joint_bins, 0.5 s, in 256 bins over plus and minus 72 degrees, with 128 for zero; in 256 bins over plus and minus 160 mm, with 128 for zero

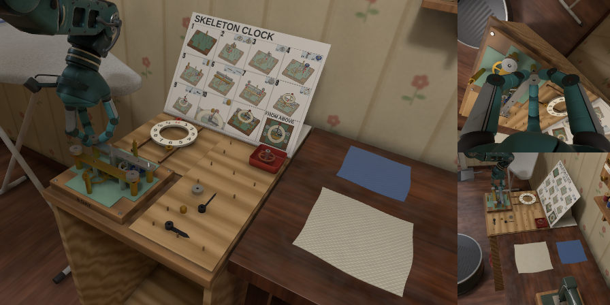R joints -42 34 39 9 -110 15, 369 279 840, 3 1 -100, 88 47 3, 19, tips 0 -17 152, 16 9 152, -16 9 152. Torso joints 809. Base. Camera 169 -356 1263, 56 59 -58, 76 -64 9

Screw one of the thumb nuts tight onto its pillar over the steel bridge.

140 106 165 172 154 217 7 128 128 128 128 128 128 128 128 128 128 128 128 128
